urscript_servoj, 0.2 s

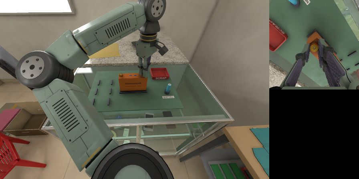R joints -48 110 64 106 62 108 64, 633 -72 139, 0 0 -100, -75 66 0, 20. Torso joints 571. Base. Head -3 47. Camera 236 -4 432, 69 -3 -73, -5 -100 0
servoj([-0.8405, 1.9236, 1.1128, 1.8488, 1.0849, 1.8798, 1.1222])
rq_move(213)
set_torso([0.571])
set_base([0.000, 0.000, 0.0000])
set_head([-0.0453, 0.8133])

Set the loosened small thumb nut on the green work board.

servoj([-0.8560, 1.9536, 1.1326, 1.8488, 1.0642, 1.8501, 1.0457])
rq_move(225)
set_head([-0.0457, 0.8111])
